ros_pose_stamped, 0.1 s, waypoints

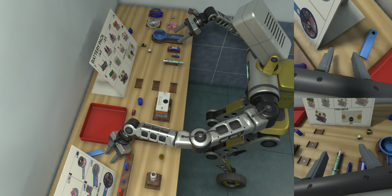R 458 -300 171, 76 31 -57, 38 -93 0, 72. L 691 424 51, 46 40 -79, 66 -75 0, 42. Base. Camera 428 859 1224, 10 -55 -83, -99 -17 -1
right_pose: {position: {x: 0.4579, y: -0.2999, z: 0.1714}, orientation: {x: -0.870, y: -0.170, z: -0.454, w: 0.088}}
right_gripper: {position: 0.0719}
left_pose: {position: {x: 0.6911, y: 0.4244, z: 0.0515}, orientation: {x: -0.886, y: -0.333, z: -0.303, w: 0.113}}
left_gripper: {position: 0.0417}
base: {forward: 0.0000, left: 0.0000, turn_left: 0.000}

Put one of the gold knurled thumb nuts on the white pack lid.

right_pose: {position: {x: 0.4582, y: -0.2990, z: 0.1711}, orientation: {x: -0.870, y: -0.170, z: -0.454, w: 0.088}}
left_pose: {position: {x: 0.6875, y: 0.4218, z: 0.0536}, orientation: {x: -0.896, y: -0.307, z: -0.302, w: 0.105}}
base: {forward: 0.0001, left: 0.0000, turn_left: 0.000}
